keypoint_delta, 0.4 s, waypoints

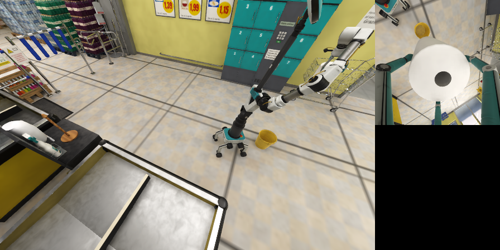R 1227 528 1059, 41 91 9, 89 -42 20, 137, tips 0 -77 201, 62 38 201, -64 39 201. Base. Camera 1980, 0 77 64, 100 0 0

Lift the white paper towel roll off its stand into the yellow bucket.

R498499499514495503488506498t497528502i448478496m560473495 B527513536
